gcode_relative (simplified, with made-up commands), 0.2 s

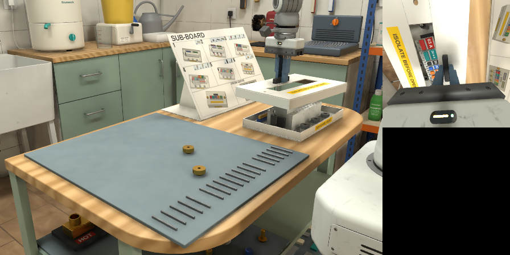R 501 -343 141, 0 0 -100, 99 -15 0, 12. Base. Camera -10 674 373, 62 -71 -34, -76 -65 -1

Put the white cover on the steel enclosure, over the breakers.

G91 G1 X-3.5 Y-12.8 Z-22.7 A0.1 B-0.1 C5.1 S0.0
